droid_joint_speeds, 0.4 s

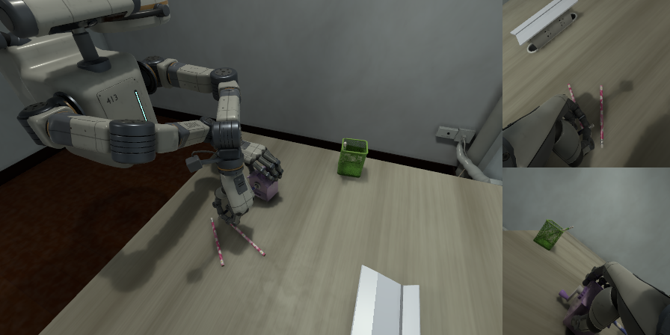R joints 93 1 -115 99 -155 86 -64, 504 79 56, 47 0 -88, 88 -1 47, 64, tips 14 6 125, 21 76 125, 5 93 125, -12 89 122, -27 90 109. L joints 88 3 -92 66 89 -71 52, 459 -106 46, -48 -10 -87, -85 28 44, 0, tips 18 -36 107, 19 -52 109, 7 -45 63, -10 -43 56, -22 -42 51. Torso joints 431. Camera 733 -431 547, -37 68 -64, 90 44 -6

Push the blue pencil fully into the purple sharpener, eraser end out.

[0.01, 0.02, 0.00, 0.02, 0.00, 0.00, 0.00, 0.50, 0.000, 0.000, 0.000, 0.000, 0.000, 0.000, 0.000, 0.000, 0.000, 0.000, 0.000, 0.000, 0.000, 0.000, 0.000, 0.00, 0.08, 0.01, 0.05, 0.00, 0.01, -0.02, 0.99, 0.000, 0.000, 0.000, 0.000, 0.000, -0.004, 0.000, 0.000, 0.000, 0.000, 0.000, 0.000, 0.000, 0.000, 0.000, 0.000]
